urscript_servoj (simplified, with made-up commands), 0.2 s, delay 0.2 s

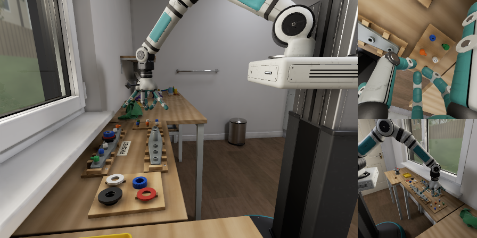R joints 19 49 89 0 42 81, 617 -194 111, -1 0 -100, -18 -98 0, 16, tips 0 -16 142, 111 -36 131, 10 14 143, -9 12 143, -111 -36 131. Torso joints 768. Base. Camera 381 732 300, 8 -96 -25, -100 -9 0
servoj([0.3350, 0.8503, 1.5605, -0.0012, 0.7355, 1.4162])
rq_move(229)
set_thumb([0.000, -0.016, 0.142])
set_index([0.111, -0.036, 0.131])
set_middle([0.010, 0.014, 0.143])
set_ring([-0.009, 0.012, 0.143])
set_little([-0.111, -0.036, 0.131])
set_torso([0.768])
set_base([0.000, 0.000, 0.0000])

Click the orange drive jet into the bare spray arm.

servoj([0.3438, 0.8959, 1.5263, 0.0013, 0.7206, 1.9758])
rq_move(203)
set_thumb([0.000, -0.024, 0.147])
set_index([0.113, -0.037, 0.129])
set_middle([0.015, 0.020, 0.147])
set_ring([-0.014, 0.020, 0.147])
set_little([-0.113, -0.037, 0.129])
